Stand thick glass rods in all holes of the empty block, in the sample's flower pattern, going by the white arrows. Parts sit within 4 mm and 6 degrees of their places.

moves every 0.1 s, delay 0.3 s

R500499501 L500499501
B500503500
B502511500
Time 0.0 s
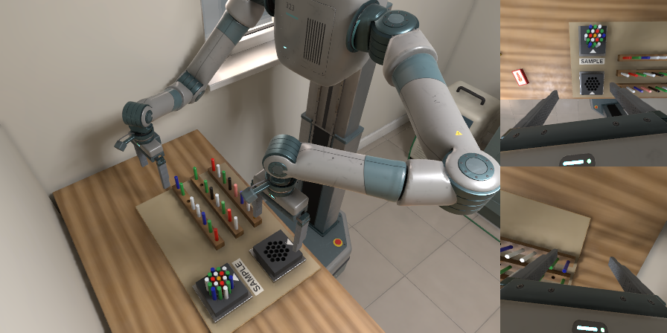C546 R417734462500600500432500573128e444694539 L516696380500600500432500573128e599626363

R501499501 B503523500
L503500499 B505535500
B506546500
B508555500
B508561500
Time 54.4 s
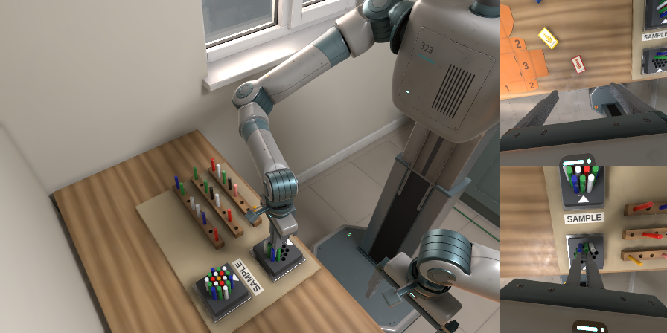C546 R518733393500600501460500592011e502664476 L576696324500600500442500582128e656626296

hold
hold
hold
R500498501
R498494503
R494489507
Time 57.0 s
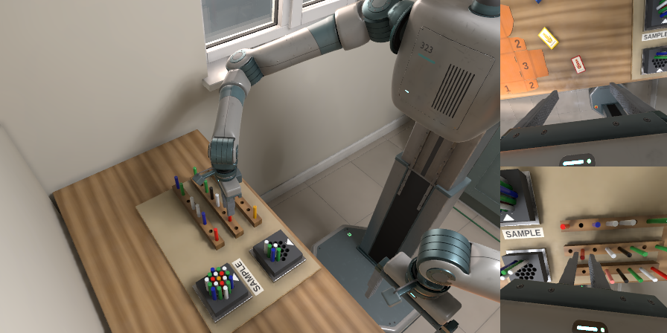C546 R482738428501600501460500592026e496657511 L576696324500600500442500582128e656626296

R501499500
R501499499
hold
R501499500
hold
hold
R501499501500500500474
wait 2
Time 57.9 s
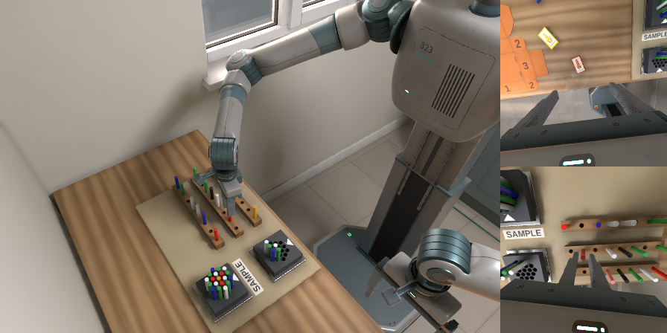C546 R482738427501600501460500592026e496657510 L576696324500600500442500582128e656626296

hold
R501495501
R501487501
R501472501
R501456501
R504444498
R509437492e488473493
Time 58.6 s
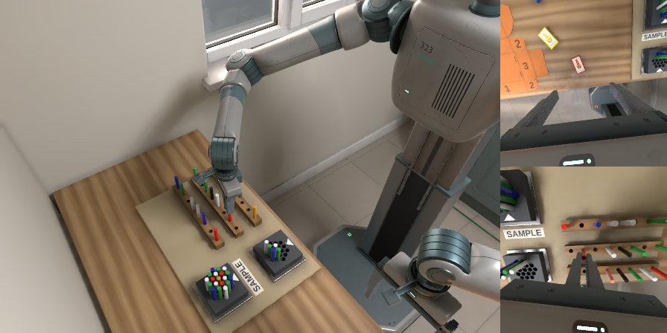C546 R482737428501600501460499592011e496657510 L576696324500600500442500582128e656626296

R520443483
R532455471
R543472461
R550485454
R552494453
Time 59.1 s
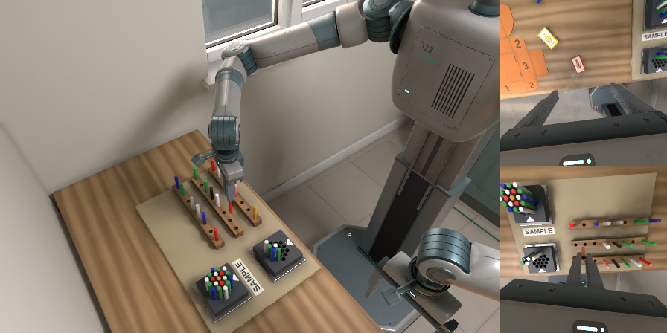C546 R484716425500600500460500592011e492648510 L576695324500600500442500582128e656626296

R551498454
R546499459
R539501465
R529503474
R520505483
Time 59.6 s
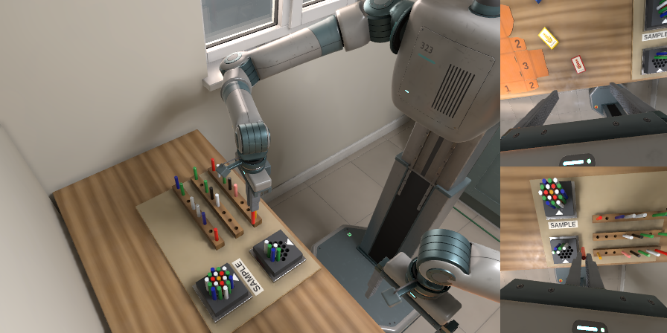C546 R503709407500600501460499592011e493650491 L576696324500600500442500582128e656626296

R511505492
R505503497
R502501500
hold
hold
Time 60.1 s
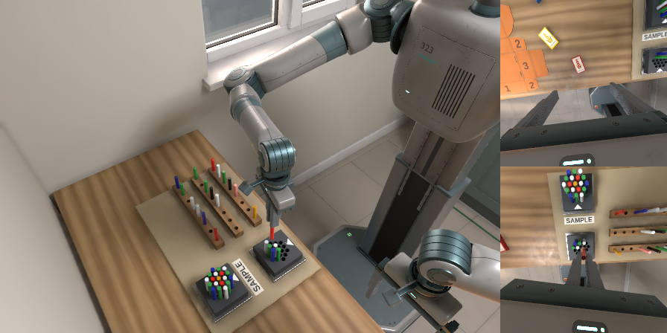C546 R515710396500600501460499592011e496653478 L576696324500600500442500582128e656626296

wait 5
R500499503e498496500
hold
hold
hold
R499507502
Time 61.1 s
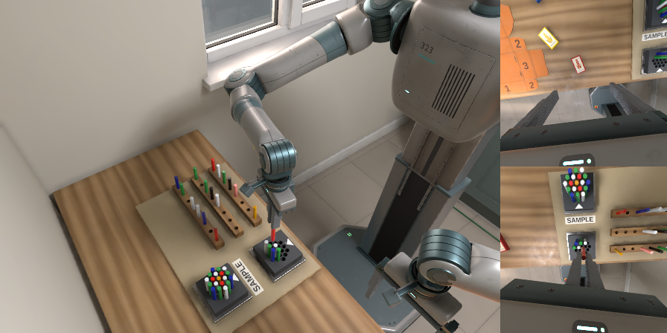C546 R516711396501600501460500592011e496654478 L576696324500600500442500582128e656626296

R499516502
R499530502
R500539502
R500539501
R500533501
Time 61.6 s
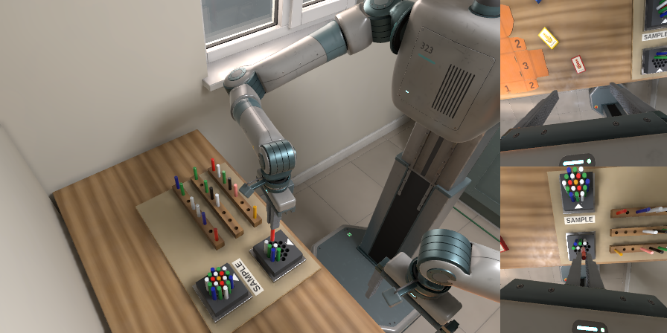C546 R515713396501600501460500592011e496654479 L576696324500600500442500582128e656626296

R500525501
R500520502
R501516502
R500513502
R500508502
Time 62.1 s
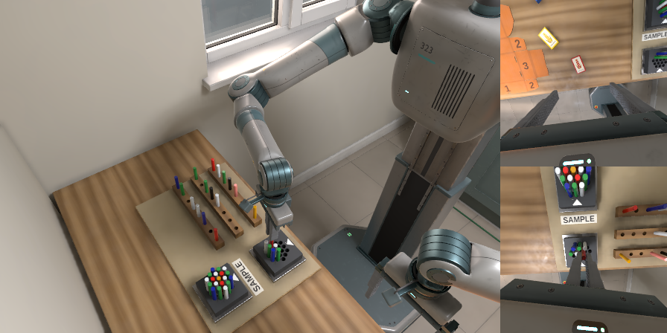C546 R515727396501600501460499592011e500661480 L576696324500600500442500582128e656626296

hold
hold
hold
R500500502500500501515
hold
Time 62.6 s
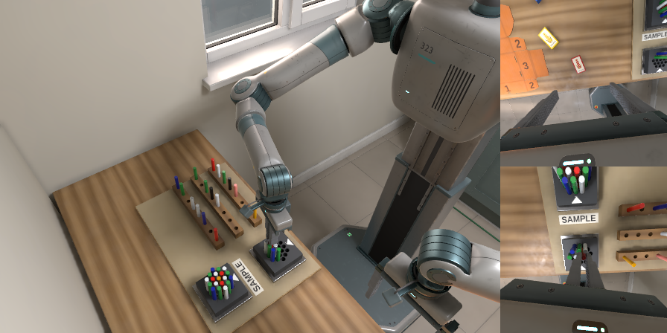C546 R515733396501600500460500592011e501663480 L576696324500600500442500582128e656626296

hold
hold
R500498502
R498493505
R495488512
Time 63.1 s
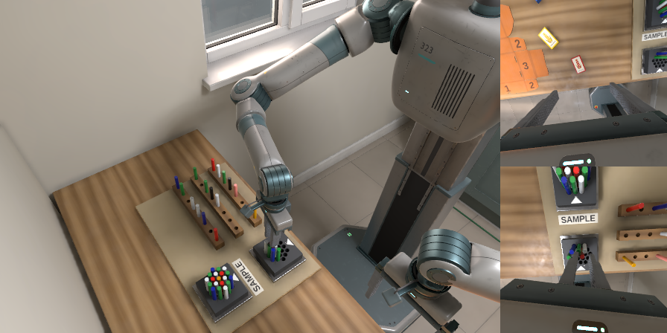C546 R515733396500600500460500592026e501663480 L576696324500600500442500582128e656626296

R487487527
R479491542e489489540
R471495556e488487554
R467498563e490486560
R466499565e493485563
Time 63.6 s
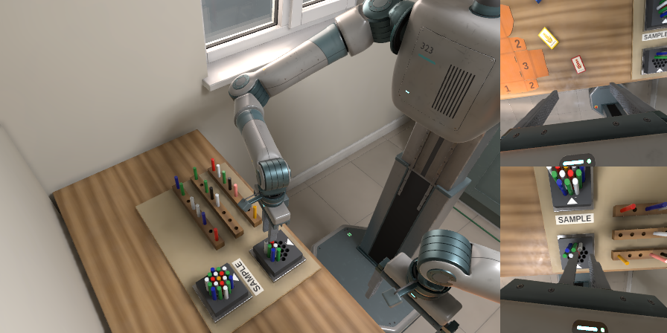C546 R513730401500600500460500592026e500662483 L576696324500600500442500582128e656626296

R466499566
R466499565
R466499565
R466499565
R466499565
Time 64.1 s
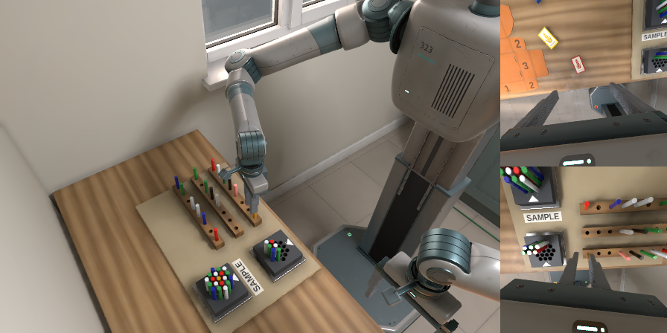C546 R499729426500600500460500592026e496656508 L576695324500600500442500582128e656626296

R466499564
R467500563
R471503558
R475508550e509486531
R482515535
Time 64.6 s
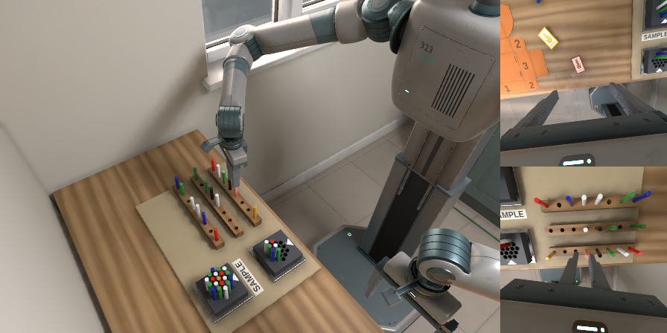C546 R484729453500600500460500592026e498649534 L576695324500600500442500582128e656626296

R490521521
R496521509
R499517503
R500509501
hold
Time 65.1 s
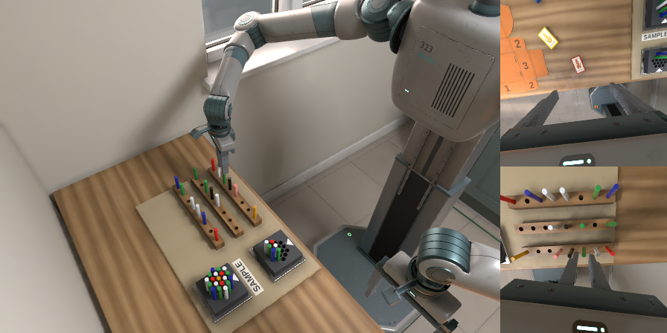C546 R476735469500600500460500592026e502644547 L576695325500600500442500582128e656626296

hold
hold
hold
hold
hold
R502499499
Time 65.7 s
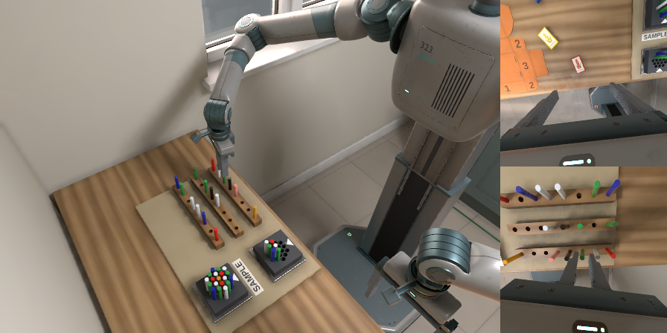C546 R475738470500600500460500592026e503646547 L576695324500600500442500582128e656626296

hold
R502499499
hold
hold
R501499500500500500474
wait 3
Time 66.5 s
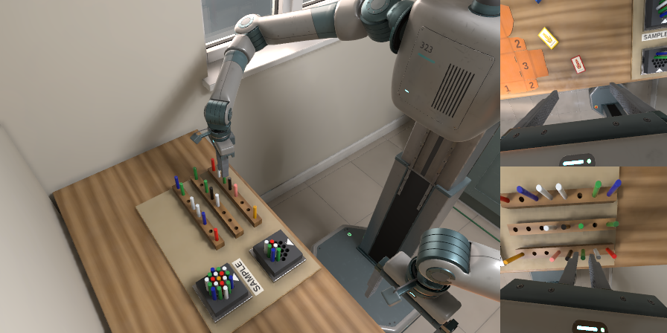C546 R475738469500600500460500592026e502646546 L576695324500600500442500582128e656626296

R501495500
R501487500
R501473500
R501457500
R503445497
R506438492
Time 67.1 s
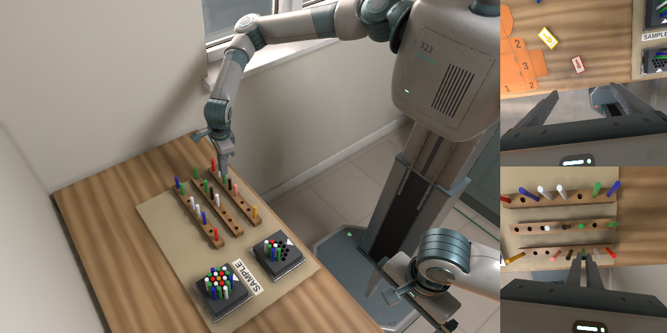C546 R475736469500600500460500592011e502645546 L576696324500600500442500582128e656626296

R513443479
R520454465e485493473
R528470451e482502459
R532484442
R534493439
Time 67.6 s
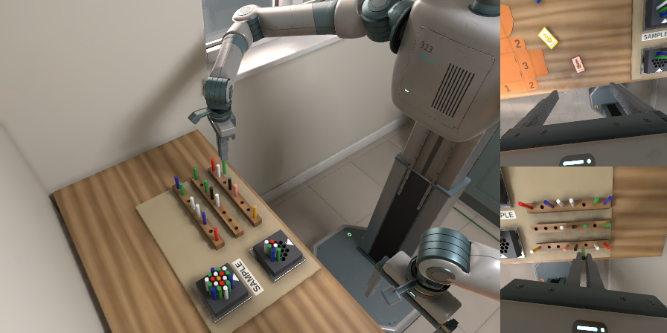C546 R478714465500600500460500592011e501638548 L576695325500600500442500582128e656626296

R534497439
R534498439
R535499439
R535499439e494514434
R534499439e497512432
